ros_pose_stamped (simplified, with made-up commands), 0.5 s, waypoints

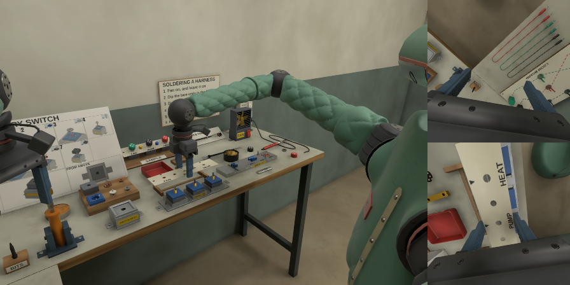R 693 -213 97, 0 0 -100, -82 57 0, 58. L 754 314 261, 0 0 -100, 0 100 0, 110. Base. Camera 323 563 535, 30 -88 -37, -95 -32 -1
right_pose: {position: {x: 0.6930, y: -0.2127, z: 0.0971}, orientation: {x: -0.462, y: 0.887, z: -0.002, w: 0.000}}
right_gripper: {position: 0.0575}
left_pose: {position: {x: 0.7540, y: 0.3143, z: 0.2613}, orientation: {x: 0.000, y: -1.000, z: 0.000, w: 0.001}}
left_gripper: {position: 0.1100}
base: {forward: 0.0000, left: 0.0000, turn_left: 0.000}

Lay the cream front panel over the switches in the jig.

right_pose: {position: {x: 0.6597, y: -0.2197, z: 0.0862}, orientation: {x: -0.463, y: 0.887, z: 0.001, w: -0.001}}
right_gripper: {position: 0.0475}
left_pose: {position: {x: 0.7542, y: 0.3126, z: 0.2615}, orientation: {x: 0.000, y: -1.000, z: -0.001, w: 0.001}}
base: {forward: 0.0000, left: 0.0000, turn_left: 0.001}
